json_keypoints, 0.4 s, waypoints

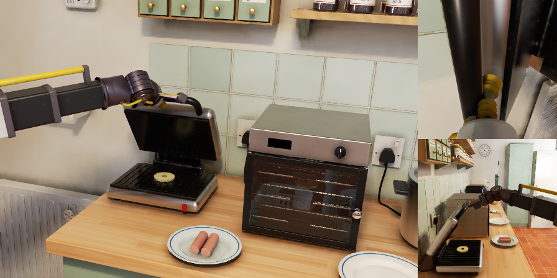R 199 -778 303, 64 -63 -44, -47 13 -87, 40. Camera -1077 -229 638, 83 -46 -30, -47 -88 4
{"arm": {"points": [122.6, -701.8, 355.4, 213.4, -781.5, 328.7, 185.1, -773.6, 276.4]}}

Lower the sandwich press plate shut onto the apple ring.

{"arm": {"points": [94.3, -674.2, 329.6, 183.2, -752.2, 293.2, 151.7, -741.5, 243.2]}}
